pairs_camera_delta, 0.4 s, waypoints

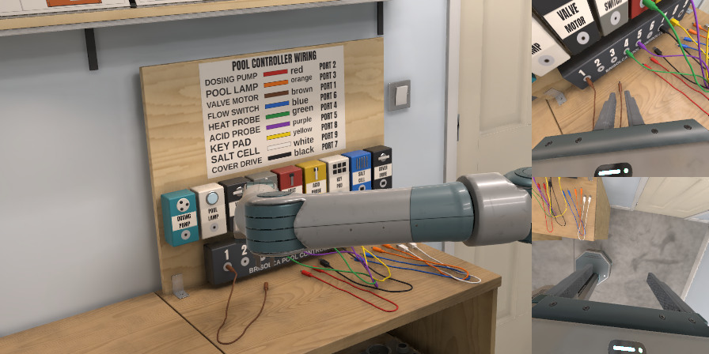R 775 -321 1709, 5 96 29, 85 -19 49, 128. L -2 203 1696, 3 61 79, 100 -6 0, 21. Base. Camera 783, -5 -96 -29

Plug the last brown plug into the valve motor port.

R: position x=+0 y=+0 z=+1 rotation rx=-0.1 ry=+0.0 rz=+0.1 | L: position x=+2 y=+67 z=+77 rotation rx=+1.5 ry=+1.9 rz=+0.9 | base forward=+0 left=+0 turn_left=+0.0
